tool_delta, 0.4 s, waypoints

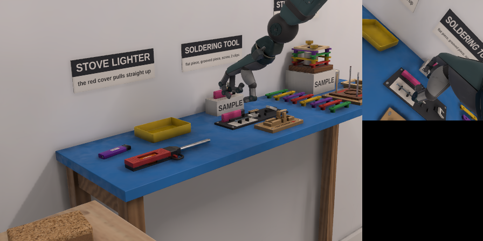R 140 335 1267, -8 100 -3, -70 -3 71, 28, tips 16 17 108, 16 76 109, 6 43 74. Base. Camera 391, -1 29 96, 100 4 0

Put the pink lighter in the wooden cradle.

R516508506502504504485t500509498i501491499m500500500 B500500500
